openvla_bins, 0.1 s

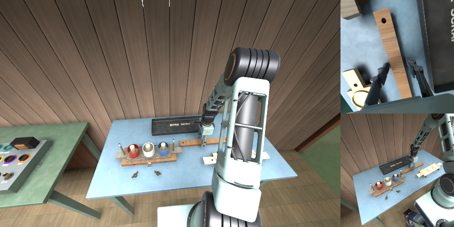R 210 187 824, 0 74 67, -9 -67 74, 59. Base. Camera 717, 0 -74 -67

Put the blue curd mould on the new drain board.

128 124 125 128 128 128 110 128 128 128
